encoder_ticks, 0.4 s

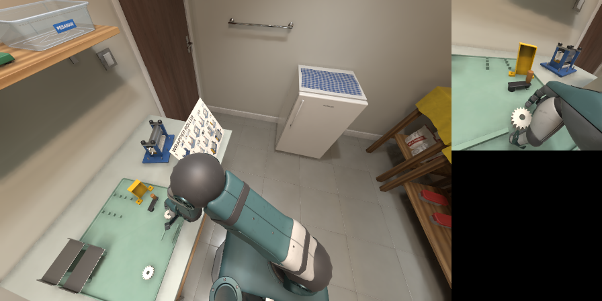R joints -77 46 126 -36 40, 145 504 25, -32 31 -89, 70 72 0, 39, tips 15 10 125, 15 83 126, 6 43 74. Torso joints 660. Base. Camera 13 190 803, 59 13 -80, 21 -98 0
1175,2576,3478,1633,2504,39,15,10,125,15,83,126,6,43,74,660,0,0,2048

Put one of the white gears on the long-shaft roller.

1175,2581,3477,1628,2504,37,15,12,125,15,82,126,6,43,75,660,0,0,2048
